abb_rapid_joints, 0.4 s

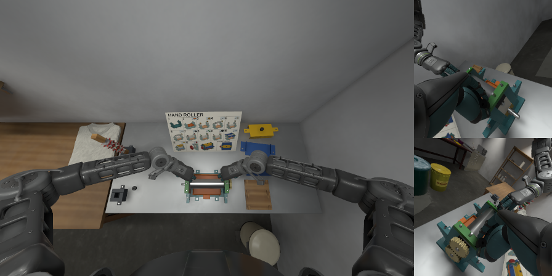R joints 46 54 -91 115 80 -41 -53, 291 -105 968, -1 0 -100, -22 98 0, 17, tips 14 30 124, 24 61 125, 7 62 125, -10 43 56. L joints 51 52 -96 112 89 -45 -66, 292 106 966, 0 -1 -100, 40 92 -1, 16, tips 16 -31 124, 24 -62 125, 6 -63 125, -10 -42 56. Torso joints 585. Base. Head 0 69. Camera 216 0 1723, 36 0 -93, 0 -100 0
T_ROB_R: MoveAbsJ [45.6,54.5,-91.4,114.8,80.1,-41.1,-52.8], vmax, fine, tool0;
T_ROB_R: g_MoveTo 16.6;
T_ROB_R: Set_thumb [13.5,29.9,124.1];
T_ROB_R: Set_index [24.4,61.2,125.4];
T_ROB_R: Set_middle [6.6,61.7,124.9];
T_ROB_R: Set_ring [-10.0,42.9,55.6];
T_ROB_L: MoveAbsJ [51.3,51.9,-96.3,111.7,88.8,-44.6,-66.3], vmax, fine, tool0;
T_ROB_L: g_MoveTo 16.3;
T_ROB_L: Set_thumb [16.1,-31.0,124.0];
T_ROB_L: Set_index [23.9,-61.5,125.0];
T_ROB_L: Set_middle [6.3,-63.0,124.9];
T_ROB_L: Set_ring [-9.9,-42.1,55.8];
Set_torso [584.7];
Set_base [0.0,0.0,0.0];
Set_head [0.0,68.8];

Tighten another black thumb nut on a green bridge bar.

T_ROB_R: MoveAbsJ [19.6,57.8,-71.3,124.2,35.2,-38.1,2.0], vmax, fine, tool0;
T_ROB_R: g_MoveTo 1.7;
T_ROB_R: Set_thumb [19.2,55.8,114.2];
T_ROB_R: Set_index [22.0,47.7,120.6];
T_ROB_R: Set_middle [5.9,51.0,120.3];
T_ROB_R: Set_ring [-10.0,43.4,55.7];
T_ROB_L: MoveAbsJ [56.5,40.4,-98.2,102.4,96.8,-67.4,-96.8], vmax, fine, tool0;
T_ROB_L: g_MoveTo 1.4;
T_ROB_L: Set_thumb [15.2,-54.0,115.0];
T_ROB_L: Set_index [22.2,-51.1,120.8];
T_ROB_L: Set_middle [5.9,-51.3,119.9];
T_ROB_L: Set_ring [-9.9,-43.1,55.8];
